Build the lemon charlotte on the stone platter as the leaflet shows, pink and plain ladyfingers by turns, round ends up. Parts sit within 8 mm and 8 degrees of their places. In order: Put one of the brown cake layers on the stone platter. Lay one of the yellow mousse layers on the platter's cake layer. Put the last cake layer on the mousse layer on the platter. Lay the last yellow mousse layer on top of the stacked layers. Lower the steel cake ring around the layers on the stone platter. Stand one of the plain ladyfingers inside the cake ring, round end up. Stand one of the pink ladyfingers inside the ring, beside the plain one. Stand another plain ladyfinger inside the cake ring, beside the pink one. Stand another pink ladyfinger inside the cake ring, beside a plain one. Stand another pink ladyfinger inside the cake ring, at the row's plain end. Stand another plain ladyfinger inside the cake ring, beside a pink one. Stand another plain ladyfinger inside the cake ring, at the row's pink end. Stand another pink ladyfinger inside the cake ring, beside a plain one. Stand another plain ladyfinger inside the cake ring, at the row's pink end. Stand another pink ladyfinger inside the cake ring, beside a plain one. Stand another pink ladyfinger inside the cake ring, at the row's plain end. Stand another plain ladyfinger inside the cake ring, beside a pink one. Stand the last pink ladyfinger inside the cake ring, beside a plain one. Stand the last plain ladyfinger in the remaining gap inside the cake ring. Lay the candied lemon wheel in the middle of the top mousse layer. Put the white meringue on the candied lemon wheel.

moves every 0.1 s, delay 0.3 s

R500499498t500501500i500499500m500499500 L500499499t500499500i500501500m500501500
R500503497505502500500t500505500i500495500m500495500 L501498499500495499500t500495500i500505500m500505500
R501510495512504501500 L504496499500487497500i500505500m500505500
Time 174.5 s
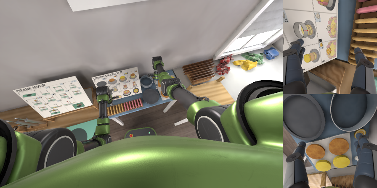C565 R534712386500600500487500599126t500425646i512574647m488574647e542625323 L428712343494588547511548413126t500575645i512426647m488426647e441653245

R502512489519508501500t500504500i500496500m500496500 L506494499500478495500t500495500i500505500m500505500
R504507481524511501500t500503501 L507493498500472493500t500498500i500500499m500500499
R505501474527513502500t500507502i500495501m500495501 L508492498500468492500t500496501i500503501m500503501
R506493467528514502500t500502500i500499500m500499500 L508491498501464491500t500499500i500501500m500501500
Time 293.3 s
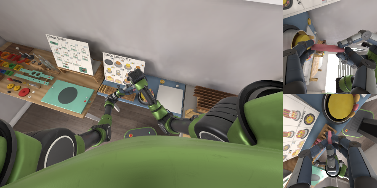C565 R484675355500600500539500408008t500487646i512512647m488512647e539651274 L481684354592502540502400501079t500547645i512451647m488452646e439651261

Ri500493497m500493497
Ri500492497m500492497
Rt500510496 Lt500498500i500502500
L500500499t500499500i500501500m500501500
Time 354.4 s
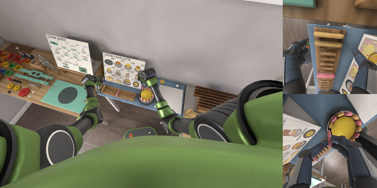C565 R502686364502600499556498417005t500488645i512511646m488511647e544651273 L398718377500600500530501596116t500567645i512435647m488434646e425643282

R501520499497498500500 L500515500t500496501i500503501m500504501
R501523498 L501513499t500497500i500503500m500503500
R502525498 Lt500498500i500501500m500502500
R501526497 Lt500496500i500504500m500504500
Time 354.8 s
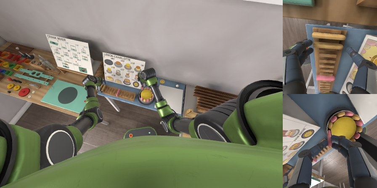C565 R502689364502600496558495419005t500488645i512511646m488511647e544651274 L398721377500600499530501595085t500551645i512449647m488450646e425642283

R501528498 Lt500499500i500500499m500501500
R500530498 Lt500497500i500502500m500503500
R500529499 L500500499t500497500
R500525499 Lt500496500i500503500m500503500
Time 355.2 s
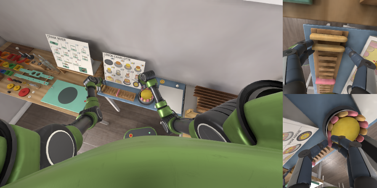C565 R502697364502600494558494419005t500488645i512511646m488511647e544651273 L398724377500600500530501596081t500549646i512451647m488452646e425642284

R500517500 Li500504500m500503500
R500511499 Lt500496500
Lm500503500
hold
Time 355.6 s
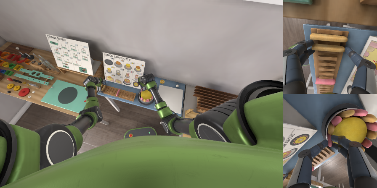C565 R502706364502600494558494419005t500488645i512511646m488511647e544651272 L398724377500600500530501596080t500548645i512451646m488453646e425642284

Lt500497500
Li500502500m500502500
Lt500498500
hold
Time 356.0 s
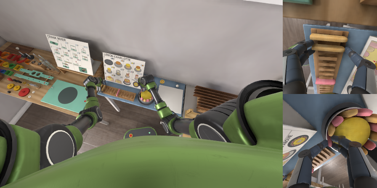C565 R502708364502600495558494419005t500488645i512511646m488511647e544651272 L398724377500600500530501596079t500548645i512451646m488453646e425642284

Rt500508496i500493497m500491496 L501498499m500501500
Rt500503499i500498499m500497499 L501494499501500499500
Rt500499500i500501500m500501500 L503488498502500499500
R501499500t500498500i500502500m500502500 L513480494507502498500
R501498499t500497500i500503500m500503500 L527473488514504496500
R500492499t500496500i500504500m500504500 L547469479525506492500m500502500
R498483498t500489500i500511500m500512500 L563467472534509488500
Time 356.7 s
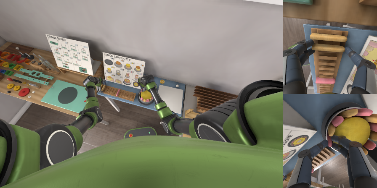C565 R502708364502600495558494419007t500487645i512512646m488511647e545651272 L398723377500600500530500596079t500548645i512451646m488453646e425642283

R491468497501498501500m500510500 L575467466541510485500
R481454496502495501500 L580466464544511483500
R468442494503492502500 L582467464544511481500
R459438493504490502500 L582468465544511479500
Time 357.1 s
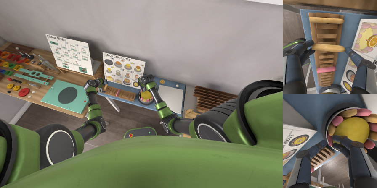C565 R502707363502600495558494419014t500484645i512515646m488515647e545651272 L407716374505599515533484593079t500548645i512451646m488453646e432649266

R460445493503490502500 L581469466544510477500
R467457494503492501500 L580469467544510476500
R480472495 L579469467543509474500
L577469470541509474500
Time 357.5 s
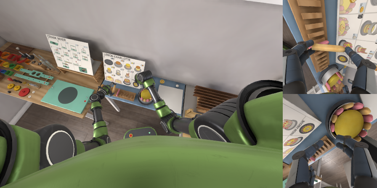C565 R494691363501600498564498423032t500475645i512524646m488524647e542651275 L435705364529577557536436568079t500548645i512451646m488453646e442653241

L571474479536508476500
R499498499 L564479492529506480500
L552486509519504486500
L542492522
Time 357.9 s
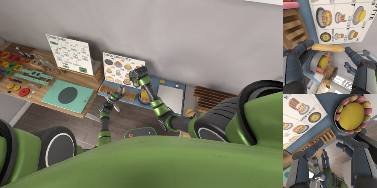C565 R486680362500600500569500427032t500475645i512524646m488524647e539650277 L461695354552536578521407529079t500548645i512451646m488453646e444652231

L530496525505501496500
L522499521
L513499513
hold
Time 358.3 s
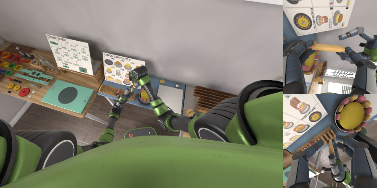C565 R485680362500600500569500428032t500475645i512524646m488524647e539650278 L478689354560506580505400504079t500548645i512451646m488453646e441653239

hold
hold
hold
hold
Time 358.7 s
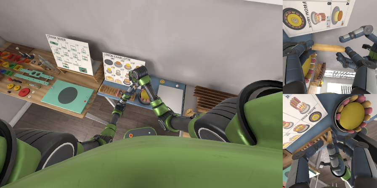C565 R485680361500600500569500428032t500475645i512524646m488524647e539650277 L484689360560503580503400502079t500548645i512451646m488453646e441653246

hold
R501499500500495500500t500504500i500496500m500494499
R501499500500491500500
R501499500500487500500t500504500i500496500m500495500
R501500500500486500500t500504500i500496500m500496500
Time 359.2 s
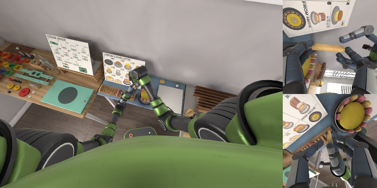C565 R485680361500600500569500428032t500475645i512524646m488524647e539650277 L484689360560503580503400502079t500548645i512451646m488453646e442653246

Rt500504500i500496500m500496500
R501500500500494501500t500504500i500496500m500495500
Rt500504500i500496500m500495500
R501499499t500504500i500496500m500495500
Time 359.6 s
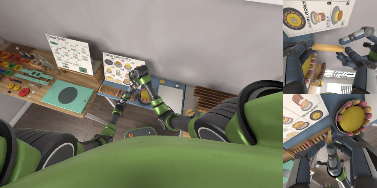C565 R485680362501600500578500437021t500480645i512519646m488518646e539650278 L484689360560503580503400502079t500548645i512451646m488453646e442653246

Rt500504500i500496500m500495500
Rt500504500i500496500m500498500
Rt500504500i500496500m500501500
Rt500499500i500496500
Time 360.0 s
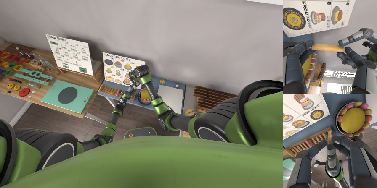C565 R485680362500600500580500440013t500484645i512515646m488513647e539650279 L484689360560503580503400502079t500548645i512451646m488453646e442653246

Rt500502499i500499500m500496499
Rt500507497i500496498m500492498
Rt500510496i500495497m500491497
Ri500494497m500493497
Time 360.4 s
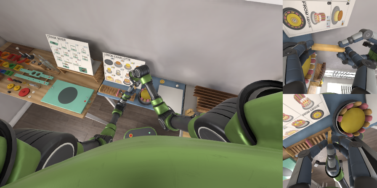C565 R485680362500600500580500440009t500486646i512512647m488513647e539650279 L484689360560503580503400502079t500548645i512451646m488453646e442653246

Rm500493497 Lt500498500m500501500
Rt500509496 L500500498t500499500i500501500
Ri500493497m500492497 L499500497t500501500i500499500m500499500
L495500493499500501500t500502500i500498500m500498500
R502499500500499500500 L489501489497499502500t500503500i500496500m500496500
R508500501500498499500 L478507488489497508500t500504500i500495500m500495500
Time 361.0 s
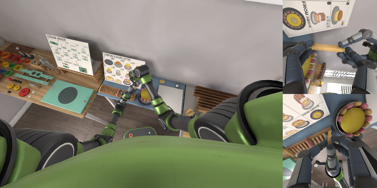C565 R485680362500600500580500440006t500488645i512511646m488511647e539650279 L484689360560503580503400502079t500548645i512451646m488453646e442653246

R515503501500495499500t500510496 L468514490480495514500t500512500i500488500m500487500
R526508496501491498500m500491496 L459521497469492521500t500516500i500486500m500484500
R534514490501487498500i500492497 L454526503461489525500t500513500
R531516488501488499500 L453525507460488525500
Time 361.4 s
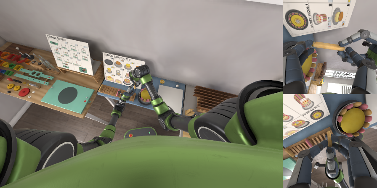C565 R486680362500600500580500440006t500488645i512511646m488511647e539650279 L482689358560506580505400504084t500551645i512449646m488451646e441653242

R523516490500491499500t500511496 L455523509462487522500
R513512494 L459520510466488519500
R506507497500497499500i500491497m500490497 L463518510468489517500
Rm500490496 L465518510470490516500
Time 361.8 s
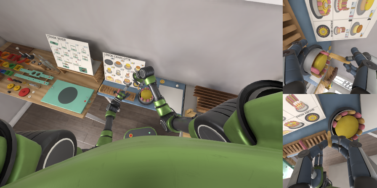C565 R494683361502600501586499449006t500488645i512511646m488511646e543651275 L469698358547548574527412540115t500567645i512435647m488435646e442652231

L466518510469490515500
L464522510466490515500
L459526512460489516500
L458527512459488516500
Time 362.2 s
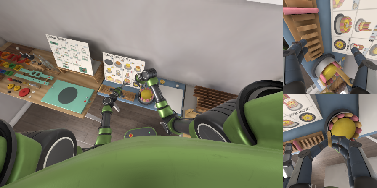C565 R497686359502600501588498453006t500488645i512511646m488511647e544651273 L458705360530576558535435567116t500567645i512434647m488434646e442652234

L461523511463489514500
L471515506473491510500
L483507502484495506500
R500499498
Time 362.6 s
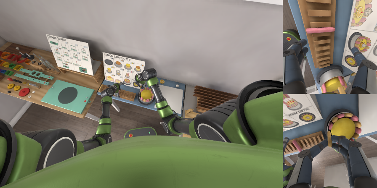C565 R497686359503600501589498453006t500488645i512511646m488511647e544651273 L446713364510597523536474590116t500567645i512434647m488434646e441653250

L498500498497499502500
hold
hold
hold
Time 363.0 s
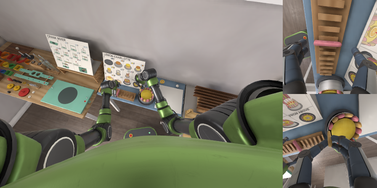C565 R498686359503600501588498453006t500488645i512511646m488511647e544651272 L438718365501600501530499595116t500567645i512434647m488434646e440651261

hold
hold
R500501499500499500500 L500502499t500495500i500505500m500506500
R499504499499498499500 L500506499t500488500i500512500m500513500
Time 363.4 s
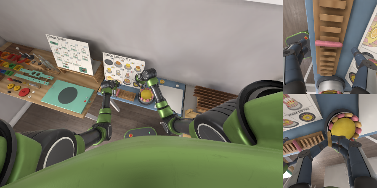C565 R497686359503600501588498453006t500488645i512511646m488511647e544651273 L438718365500600500529500596116t500567645i512434647m488434646e440651262

R499510500498496498500 L500512500t500488500i500512500
R499515500498496497500 L500516500t500488500i500512500m500512500
R500520500 L500516500t500490500i500505500m500505500
R500523499499498498500 L501513499t500495500i500505500m500506500
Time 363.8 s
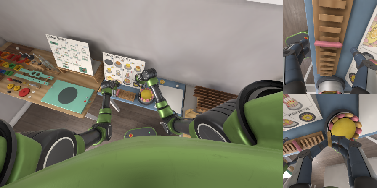C565 R497686359503600501589498454006t500488645i512511646m488511647e544651273 L438718365500600500529500596111t500565646i512437647m488437646e440651262

R501525498 L501508499t500499500i500501500m500501500
R501526497 Lt500497500i500504500m500504500
R501528497 Li500504500m500504500
R500530497
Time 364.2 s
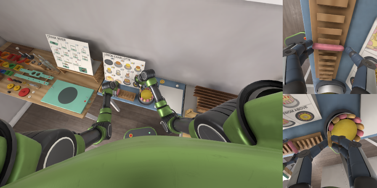C565 R497691359505600499590495457006t500488645i512511646m488511647e544651274 L438723365500600500529500596084t500550646i512449647m488449646e440650263

R499529498 Lt500497500i500504500m500504500
R499525499 Lt500496500
R499518499
R500511499
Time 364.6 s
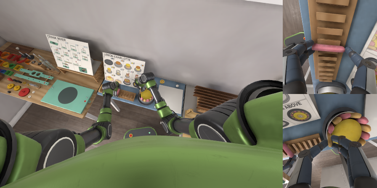C565 R497701359506600498590494458006t500488645i512511646m488511647e544651273 L438724365500600500529500596080t500549646i512452646m488452646e440650264

hold
Lt500497500
hold
Lm500502500
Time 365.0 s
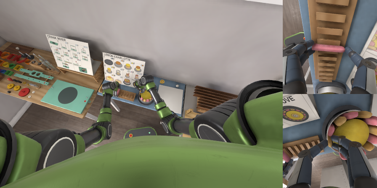C565 R497707359506600498590494458006t500488645i512511646m488511647e544651272 L438724365500600500529500596079t500548645i512452646m488453646e440650264

Li500503500
hold
Rt500508497i500493497m500492497 L500499499t500498500
Rt500503499i500498499m500497499 L500495499
Rt500499500i500501500m500501500 L501489498502500499500i500502500
R500499499t500498500i500502500m500502500 L506480496508502497500t500497500
R500498499t500497500i500503500m500503500 L513472492516505494500
R500493499t500496500i500504500m500504500 L523468487527508490500i500503500
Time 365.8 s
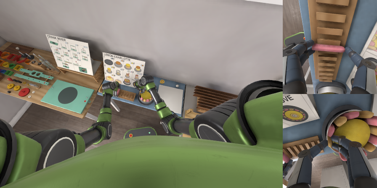C565 R497708359506600499590494458006t500488645i512511646m488511647e544651272 L438724365500600500529500596079t500549645i512452646m488453646e440651264

R500486499t500489500i500511500m500511500 L529467482535510486500
R495473500501505501500 L531469480538510484500
R489459501501510502500i500507500 L529471481538509484500t500498500i500502500
R480447504501518503500 L528474483536509483500
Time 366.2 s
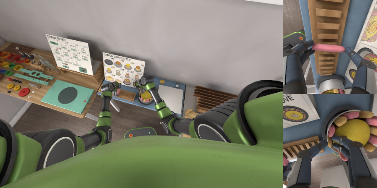C565 R497708358506600499590494458011t500485645i512514646m488514647e544651272 L441719364504600509532490594079t500549645i512452646m488453646e440652254

R473439506501525504500 L526476484535508483500
R472443506501526504500 L528476484535509480500
R475452505501523503500 L530474484538510478500
R482466503501516503500 L533470483541511474500t500497500
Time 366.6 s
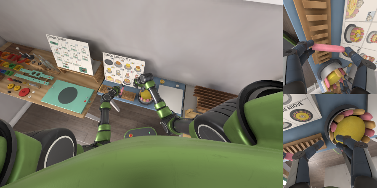C565 R494697360504600499587496450031t500475645i512523646m488524647e543651274 L452708359525585546537447576079t500549645i512452646m488453646e442653236

R490480501 L537467482545511469500
R496490500501504501500 L538467487543510469500
L538472496537508472500
L536479509527506479500t500498500
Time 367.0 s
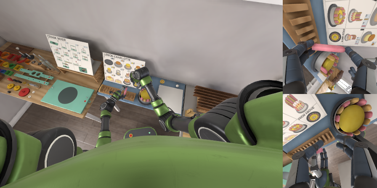C565 R487683361501600499573499432032t500475645i512524646m488524647e540650277 L461702355545561566531420552079t500549645i512452646m488453646e444652229

L535488520516504487500
L530493524m500501500
L524497522
L516498515
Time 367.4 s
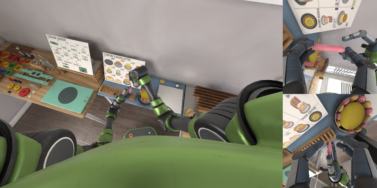C565 R485680362500600500569500428032t500475645i512524646m488524647e539650278 L473692352564513576507401511079t500549645i512452646m488453646e442653239

L509499508
hold
L502500500
hold
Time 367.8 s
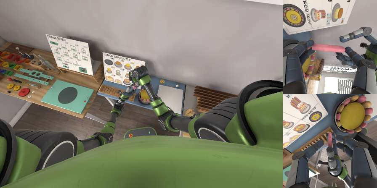C565 R485680361500600500570500428032t500475645i512524646m488524647e539650277 L483689359567500575498400501079t500549645i512452646m488453646e442653250

hold
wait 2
R500500500500495500500t500504500i500495500m500494499
R500501500500491500500
R500501500500491500500t500504500m500494500
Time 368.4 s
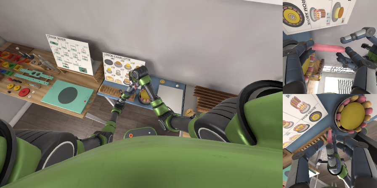C565 R485680361500600500570500428032t500475645i512524646m488524647e539650277 L484689360567500575499400501079t500549645i512452646m488453646e442652251

R500501500t500504500i500495500m500495500
Rt500504500i500495500m500496500
Rt500504500i500495500m500495500
Rt500504500i500495500m500495500
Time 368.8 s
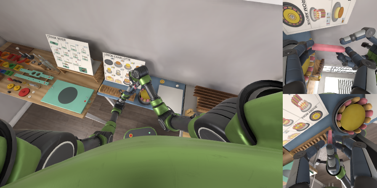C565 R485680362500600500574500433024t500479645i512519646m488519646e539650278 L484689360567500574499400501079t500549645i512452646m488453646e442652251

Rt500504500i500495500m500495500
Rt500504500i500495500m500495500
Rt500504500i500499500m500501500
Rt500504501i500501500m500501500
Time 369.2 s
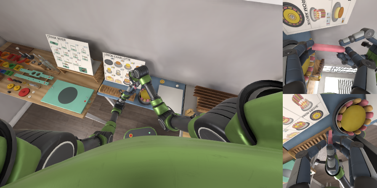C565 R485680362500600500576500434014t500483645i512514647m488514647e539650278 L484689360567500574499400501079t500549645i512452646m488453646e442652251

Rt500502499i500497499m500496499
Rt500506497i500491497m500491497
Rt500510494i500487495m500487495
hold
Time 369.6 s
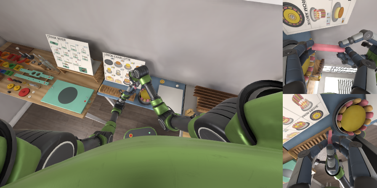C565 R485680362500600500575500434009t500487646i512513647m488513647e539650278 L484689360567500574499400501079t500549645i512452646m488453646e442652251

Rt500511495
Lt500498500i500502500
L500499498t500499500i500501500m500501500
L499499497t500501500i500499500m500499500
L494500494t500502500i500498500m500497500
R502499500500499500500 L488501490499499501500t500504500i500496500m500496500
R505500501500496500500 L473504490494498505500t500505500i500495500m500495500
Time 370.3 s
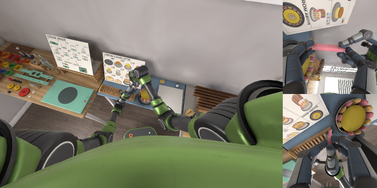C565 R485680362500600500575500434006t500488644i512510646m488511646e539650278 L484689360567500574499400501080t500549645i512452646m488453646e442652251

R510501500500491500500 L459508494488496510500t500511500i500488500m500488500
R516503492500478500500 L443513502480494516500t500515500i500486500m500484500
R521505482500465501500 L431517510474491521500m500487500
R524509474500456501500 L423520516469489523500
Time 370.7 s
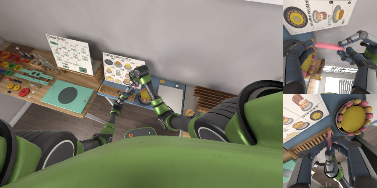C565 R485680362500600500576500435006t500488644i512510646m488511646e539650278 L480690358566502575500400503087t500552645i512448646m488449646e441653248

R523512472500454502500 L419521520467488524500m500498500
R517514477499464501500 L417522521465487524500
R511513485499476501500 L416522522464487523500
R505510492499487501500 L416523522463487522500
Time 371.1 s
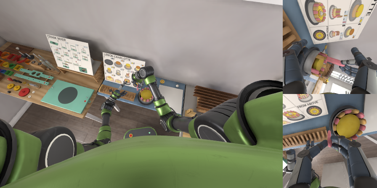C565 R491682359500600500592500460006t500488644i512510646m488511646e542650276 L462695360558532575518405526115t500567645i512435646m488434647e442653240

L416523522463487521500
L416523522462488521500
L417523522461488520500
L418523523461488518500
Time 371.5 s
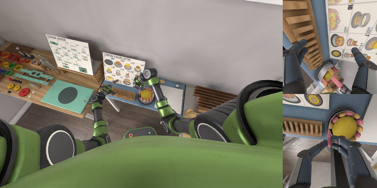C565 R495686353499600499600501492006t500488644i512510646m488511646e544651274 L434704368535573559534432564116t500567645i512434646m488434647e440653245

L422523522462488517500
L433518519468490514500
L449513514475493511500
L469507507484496507500
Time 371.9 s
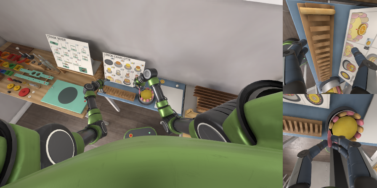C565 R495686352498600499600502493006t500488644i512510646m488511646e544651274 L408713375513595527535470589116t500567645i512434646m488434647e432650264

hold
L495500499
hold
R501499499
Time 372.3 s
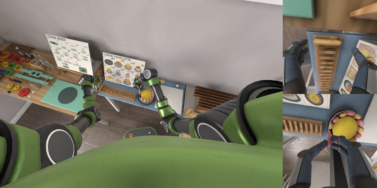C565 R495687352498600499600502493006t500488644i512510646m488511646e545651273 L392718379501600502530498595116t500567645i512434646m488434647e423641283

hold
hold
hold
hold
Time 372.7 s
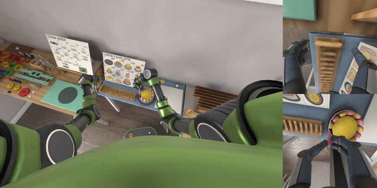C565 R495686352498600499600502493006t500488644i512510646m488511646e545651273 L391718379500600500530500595116t500567645i512434646m488434647e421640286

R502499499
hold
hold
hold
hold
